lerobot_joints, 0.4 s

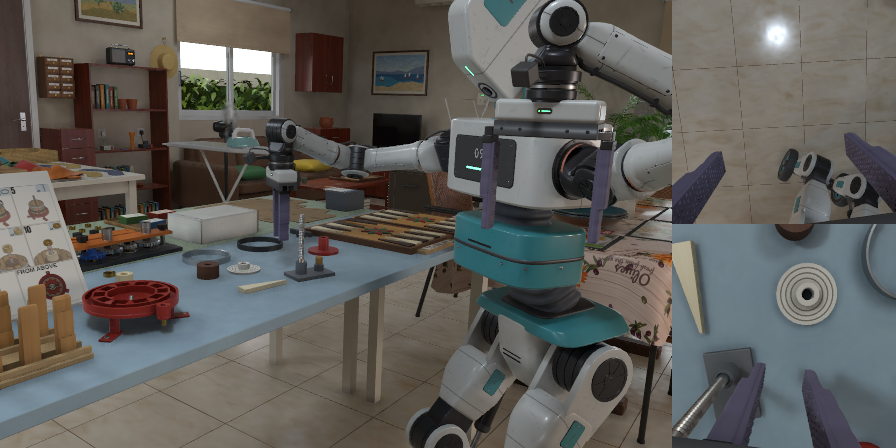R joints 67 63 -51 96 81 -108 31, 459 -391 96, 0 0 -100, -5 -100 0, 40. L joints 145 74 -115 101 -69 115 -117, 360 420 271, 0 0 -100, 56 -83 0, 128. Torso joints 290. Base. Camera 924 1043 427, -39 -90 -20, -92 39 3
{"right_j1.pos": 66.6, "right_j2.pos": 62.7, "right_j3.pos": -51.4, "right_j4.pos": 96.1, "right_j5.pos": 81.1, "right_j6.pos": -108.4, "right_j7.pos": 31.5, "right_grip.pos": 31, "left_j1.pos": 145.4, "left_j2.pos": 73.7, "left_j3.pos": -114.6, "left_j4.pos": 101.3, "left_j5.pos": -69.1, "left_j6.pos": 115.3, "left_j7.pos": -116.6, "left_grip.pos": 100, "t1.pos": 289.7, "forward.pos": 0.0, "left.pos": 0.0, "turn_left.pos": 0.0}

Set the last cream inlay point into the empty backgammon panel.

{"right_j1.pos": 77.6, "right_j2.pos": 47.7, "right_j3.pos": -64.1, "right_j4.pos": 86.4, "right_j5.pos": 80.3, "right_j6.pos": -105.8, "right_j7.pos": 28.7, "right_grip.pos": 31, "left_j1.pos": 145.3, "left_j2.pos": 73.8, "left_j3.pos": -114.6, "left_j4.pos": 101.4, "left_j5.pos": -69.2, "left_j6.pos": 115.2, "left_j7.pos": -116.6, "left_grip.pos": 100, "t1.pos": 290.3, "forward.pos": 0.2, "left.pos": 0.0, "turn_left.pos": 0.0}
